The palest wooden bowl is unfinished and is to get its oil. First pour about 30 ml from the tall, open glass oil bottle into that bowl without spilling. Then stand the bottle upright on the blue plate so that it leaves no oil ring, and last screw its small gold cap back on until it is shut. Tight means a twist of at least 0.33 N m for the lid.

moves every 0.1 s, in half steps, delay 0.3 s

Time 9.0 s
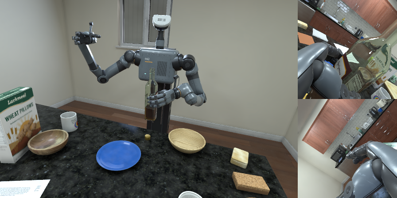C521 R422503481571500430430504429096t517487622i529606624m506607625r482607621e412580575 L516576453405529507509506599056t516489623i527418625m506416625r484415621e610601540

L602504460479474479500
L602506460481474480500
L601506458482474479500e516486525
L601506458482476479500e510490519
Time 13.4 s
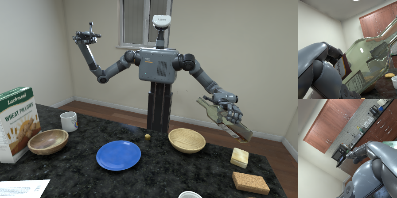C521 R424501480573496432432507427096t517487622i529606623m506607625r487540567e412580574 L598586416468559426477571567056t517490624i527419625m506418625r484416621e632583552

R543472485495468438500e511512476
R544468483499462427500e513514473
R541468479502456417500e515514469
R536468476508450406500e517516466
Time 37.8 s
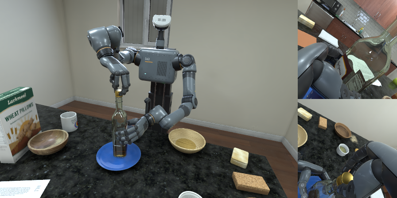C521 R478552403500600500577500436023t517524623i525563624m506565624r486543556e453533500 L477598403404525487487500599056t517489624i527418625m506417624r484415621e578597499

R498502499500524500500 Li501520497r497505500
R500504500500524500500 Li501520497r497505500
R501502498500524500500 Li501520497r497505500
R501502498500524500500 Li501520497r497505500
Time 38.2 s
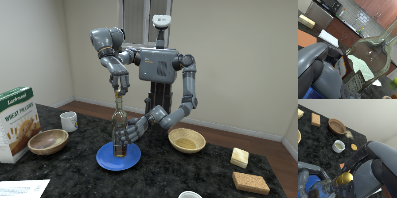C521 R478552403500600500567500425023t517524624i525563624m506564624r486543556e450538501 L477598403404525487487500599056t517489624i527418625m506417624r484415621e578597499

R500502500500524500500 Li501520497r497505500
R500504500500524500500 Li501520497r497505500
R498502499500522500500 Li501520497r497505500
R498504499501522498500 Li501520497r497505500
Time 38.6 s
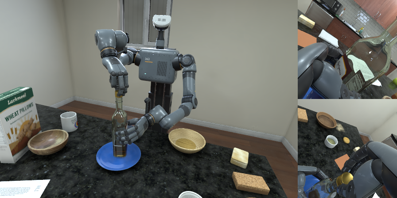C521 R478553403500600500552500414023t517524624i525563624m506564624r486543556e448542502 L477598403404525487487500599056t517489624i527418625m506417624r484415621e578597499

R498504499501524498500 Li501520497r497505500
R501502498500524500500 Li501520497r497505500
R501504498502524501500 Li501520497r497505500
R500504500502518501500 Li501520497r497505500
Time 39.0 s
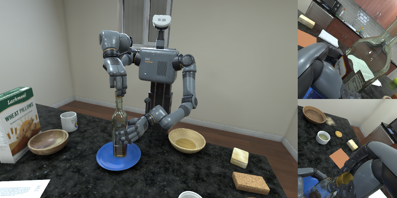C521 R478553403501600500536500407023t517524624i525563624m506564624r486543556e448545503 L477598403404525487487500599056t517489624i527418625m506417624r484415621e578597499

R498504499 Li501520497r497505500
Li501520497r497505500
Li501520497r497505499
Li501520497r497505499
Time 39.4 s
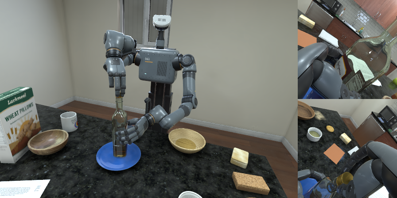C521 R478553403500600500524500403023t517524624i525563624m506564624r486543556e448546503 L477598403404525487487500599056t517489624i527418625m506417624r484415621e578597499

Lt503459489i501520497r497505500
Li501520497r497506500
R500506500 L498504499500500500500i501520497r497506500
Li501520497r497505500
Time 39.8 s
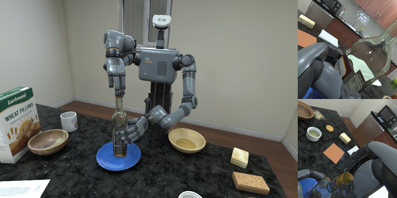C521 R478553403500600500524500403023t517524624i525563624m506564624r486543556e448546503 L477598403404524487487500599056t517489624i527418625m506417624r484415621e578597499

R498508499 Li501520497r497505500
L499502497i501520497r497505500
R499506497 Li501520497r497505500
R499504497t505535487i499483494 Li501520497r497505500
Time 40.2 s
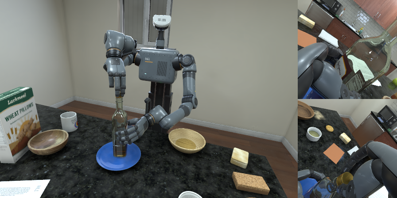C521 R478553403500600500524500403023t517524624i525562624m506564624r486543556e448546503 L477598403404524487487500599056t517489624i527418625m506417624r484415621e578597499

Li501520497r497505500
R498504499 Li501520497r497505500
R497502501 Li501520497r497505500
Li501520497r497505500
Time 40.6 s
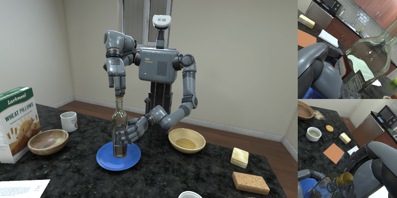C521 R478553403500600500524500403023t517524624i525563624m506564624r486543556e448546503 L477598403404524487487500599056t517489624i527418625m506417624r484415621e578597498

R497500501 Li501520497r497505500
R501500503 Li501520497r497505500
R502502501 Li501520497r497505500
R501504498 Li501520497m499513498r497505500
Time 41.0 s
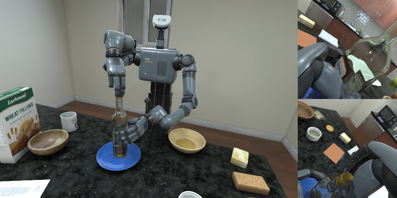C521 R478553404500600500524500403023t517524624i525563624m506564624r486543556e448546503 L477598403404524487487500599056t517489624i527418625m506417624r484415621e578597498

R501506498 Li501520497r496505500
R499508497 Li501520497r496505500
Li501520497r496505499
R497508496500500500500 Li501520497r496505499
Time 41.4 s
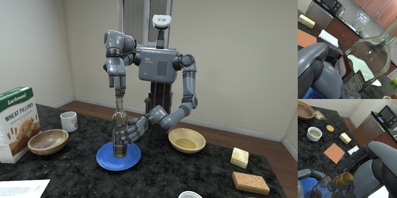C521 R478553404500600500524500403023t517524624i525563624m506564624r486543556e448546503 L477598403404524487487500599056t517489624i527418625m506417625r484415621e578597498

R499506497 Li501520497r496505500
R499504497t503534488 Li501521497r496506500
R500504496 Li501520497r496506500
R500502496 Li501521497r496505500
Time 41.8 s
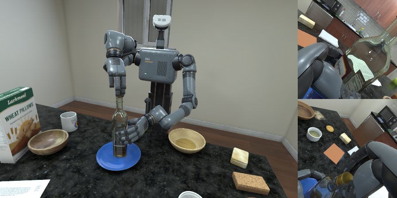C521 R478553404500600499524500403023t518524624i525563624m506564624r486543556e448546503 L477598403404524487487500599056t517489624i527418625m506416625r484415621e578597498

R500502496 Li501521497r496505500
R502502496 Lt504460489i501520497r496505500
R499498497 Li501520497r496505500
R499500497 Li501520497r496505500
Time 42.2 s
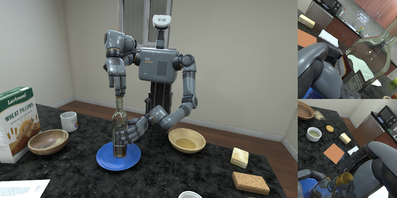C521 R478553403500600500524500403023t517524624i525562624m506564624r486543556e448546503 L477598403404524487487500599056t517489624i527418625m506416625r484415621e578597498

R498504499 Li501521497m499513497r496505500
R498506499 Li501521497m499513497r496505500
R498508499 Li501521497r496505500
R498508499 Lt503460489i501521497r496505500
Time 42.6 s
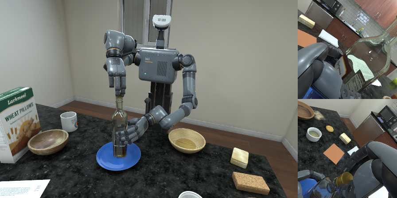C521 R478553403500600500524500403023t517524624i525563624m506564624r486543556e449546503 L477598403404524487487500599056t517489624i527418625m506416625r484415621e578597498

Li501521497r496505500
R496506498 L498502499i501520497r496505500
R494504499 Li501520497r496505500
R492504498 Li501521497r496505500
